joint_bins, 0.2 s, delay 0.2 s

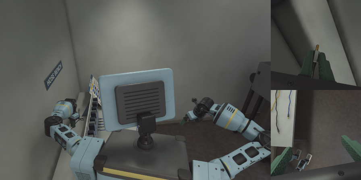R joints 132 62 -100 121 -78 75 -154, 425 -238 390, 36 25 -90, 56 -83 -1, 110. L joints 107 69 -108 61 -85 86 -26, 439 636 188, -9 3 -100, 30 95 0, 14. Torso joints 507. Base. Camera -457 -48 1085, 86 16 -49, 19 -98 1

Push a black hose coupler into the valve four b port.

128 128 128 128 128 128 128 255 142 119 133 128 108 124 100 0 128 128 128 128
